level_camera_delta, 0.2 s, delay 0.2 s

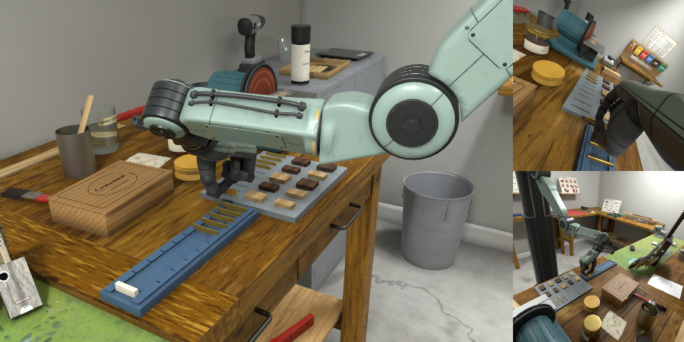R -66 418 836, 1 99 16, 63 -13 77, 0, tips 22 47 128, 26 63 131, 8 54 76, -13 52 67. Base. Camera 463, -1 41 91, 100 2 0

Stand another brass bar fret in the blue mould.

R469500410499500500500t502510495i501491494m500500500r500499501 B500500500
